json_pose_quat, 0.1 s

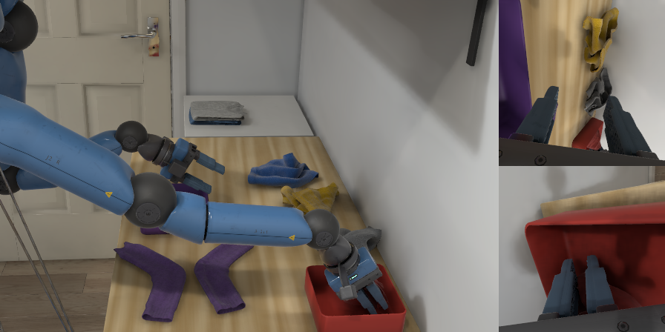R 823 -208 811, 59 0 -81, -81 0 -59, 15. L 520 193 901, 87 -4 -50, 49 -11 86, 54. Base. Camera 426 -1179 1590, 12 90 -43, 99 -12 3
{"right": {"position": [0.823, -0.208, 0.811], "rotation": [0.217, -0.673, 0.672, -0.221], "gripper": 0.015}, "left": {"position": [0.520, 0.193, 0.901], "rotation": [0.348, 0.653, 0.567, 0.361], "gripper": 0.054}, "base": [0.000, 0.000, 0.000]}

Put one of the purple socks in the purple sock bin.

{"right": {"position": [0.824, -0.208, 0.813], "rotation": [0.218, -0.672, 0.672, -0.221], "gripper": 0.036}}
